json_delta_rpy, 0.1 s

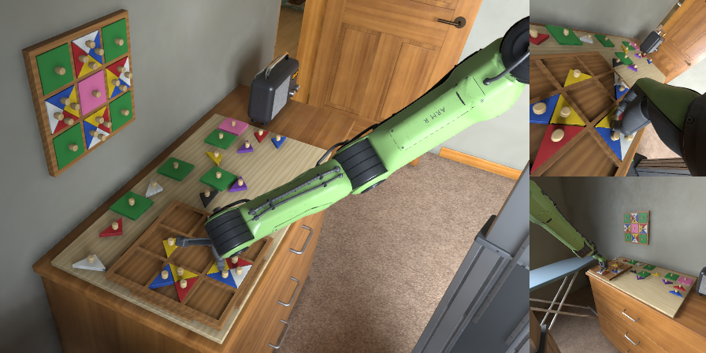R 369 -509 46, -2 0 -100, -77 -63 2, 3, tips 15 34 125, 16 59 126, 6 43 71, -10 40 64. Base. Camera 863 -60 802, -64 -47 -61, -66 74 11

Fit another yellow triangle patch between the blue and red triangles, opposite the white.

{"arm": {"grip": 0.00}}
